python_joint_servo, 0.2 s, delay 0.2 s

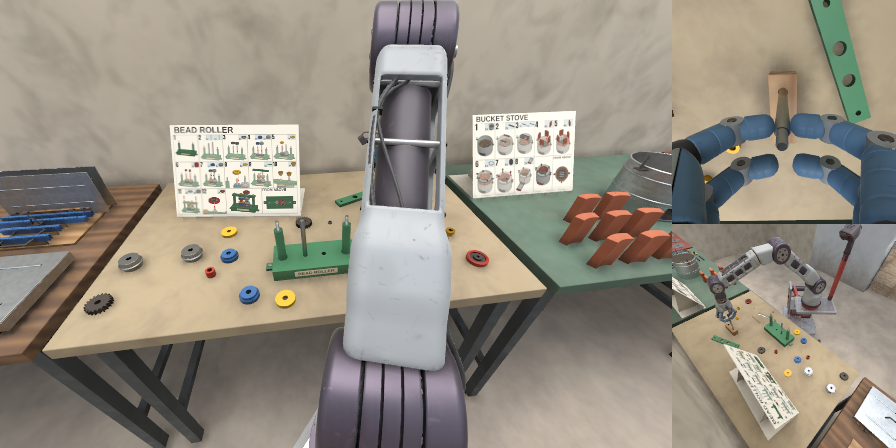R joints 64 44 69 0 66 -17, 600 -618 134, 0 0 -100, 68 -73 0, 11, tips 18 -14 131, 18 13 131, -18 14 130, -18 -13 131. Torso joints 344. Head -56 37. Camera 283 118 530, 45 -66 -60, -82 -57 0
arm.servo_j([1.122, 0.772, 1.213, -0.005, 1.155, -0.298])
arm.gripper.move(0.011)
arm.move_thumb(0.018, -0.014, 0.131)
arm.move_index(0.018, 0.013, 0.131)
arm.move_middle(-0.018, 0.014, 0.130)
arm.move_ring(-0.018, -0.013, 0.131)
torso.move(0.344)
head.move(-0.969, 0.646)

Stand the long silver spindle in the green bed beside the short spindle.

arm.move_thumb(0.018, -0.015, 0.131)
arm.move_index(0.018, 0.012, 0.131)
arm.move_middle(-0.018, 0.007, 0.131)
arm.move_ring(-0.018, -0.005, 0.131)
head.move(-0.966, 0.646)
